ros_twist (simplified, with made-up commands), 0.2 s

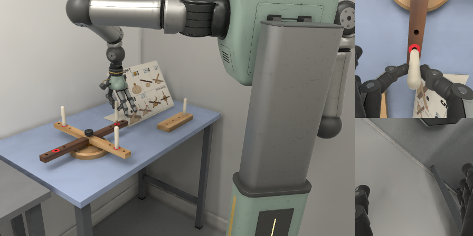R 366 -237 904, 1 0 -100, 0 100 0, 126, tips 0 -75 145, 23 74 147, 0 74 147, -23 74 147. L 434 477 981, 3 1 -100, 70 72 3, 10, tips 0 15 144, 23 -78 145, 0 -12 146, -23 -87 141. Base. Camera -853 467 1477, 90 -19 -39, -18 -98 5

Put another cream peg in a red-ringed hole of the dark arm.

right_twist: {linear: {x: 0.000, y: 0.000, z: 0.000}, angular: {x: 0.00, y: 0.00, z: 0.00}}
right_gripper: {position: 0.126}
right_thumb: {thumb_x: 0.000, thumb_y: 0.000, thumb_z: 0.000}
right_index: {index_x: 0.000, index_y: 0.000, index_z: 0.000}
right_middle: {middle_x: 0.000, middle_y: 0.000, middle_z: 0.000}
right_ring: {ring_x: 0.000, ring_y: 0.000, ring_z: 0.000}
left_twist: {linear: {x: -0.001, y: -0.003, z: -0.029}, angular: {x: 0.00, y: 0.00, z: 0.00}}
left_gripper: {position: 0.000}
left_thumb: {thumb_x: 0.000, thumb_y: 0.000, thumb_z: 0.000}
left_index: {index_x: 0.000, index_y: 0.000, index_z: 0.000}
left_middle: {middle_x: 0.000, middle_y: 0.000, middle_z: 0.000}
left_ring: {ring_x: 0.000, ring_y: 0.000, ring_z: 0.000}
cmd_vel: {linear: {x: 0.000, y: 0.000}, angular: {z: 0.00}}
